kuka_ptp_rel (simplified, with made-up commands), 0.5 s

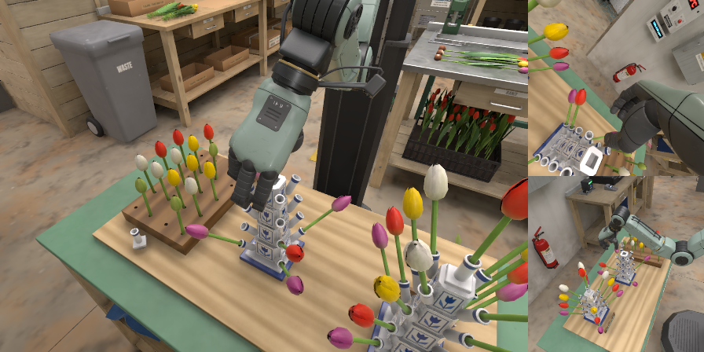R joints -2 33 94 -16 -98 -4, 714 -35 1107, -16 -24 -96, 98 -11 -14, 42, tips 19 26 149, 31 87 150, 8 87 150, -14 48 80. Torso joints 785. Camera 1029 113 1431, -68 -32 -66, -41 91 -2

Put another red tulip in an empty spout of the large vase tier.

PTP_REL {A1 11.96, A2 -15.90, A3 21.57, A4 12.04, A5 1.29, A6 -3.04}
